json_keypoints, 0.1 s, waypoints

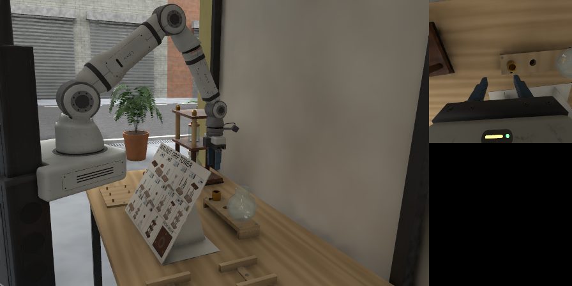R 532 -188 896, 0 0 -100, -47 -88 0, 58. Base. Camera -578 -984 1293, 79 57 -22, 59 -81 3
{"arm": {"points": [532.7, -187.9, 1016.2, 550.8, -153.7, 896.1, 513.8, -222.3, 896.2]}, "base": [0.0, 0.0, 0.000]}

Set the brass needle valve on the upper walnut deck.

{"arm": {"points": [515.0, -219.3, 961.4, 532.7, -185.3, 841.2, 496.3, -254.3, 841.7]}, "base": [-0.3, 0.0, 0.000]}
